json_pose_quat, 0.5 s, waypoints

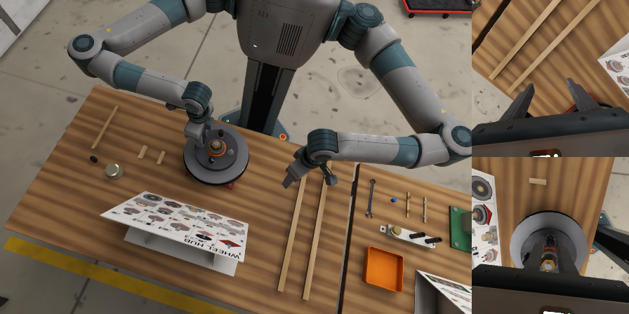R 463 -158 162, 0 0 -100, -100 6 0, 28. L 506 199 178, 0 0 -100, 80 -60 0, 80. Base. Camera 868 35 1044, -39 -6 -92, -28 96 6
{"right": {"position": [0.463, -0.158, 0.162], "rotation": [0.001, 0.686, -0.727, 0.001], "gripper": 0.028}, "left": {"position": [0.506, 0.199, 0.178], "rotation": [0.000, -0.894, -0.449, 0.000], "gripper": 0.080}, "base": [0.000, 0.000, 0.000]}

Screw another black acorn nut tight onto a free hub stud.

{"right": {"rotation": [0.000, 0.983, -0.185, 0.001]}, "base": [0.000, 0.000, -0.001]}
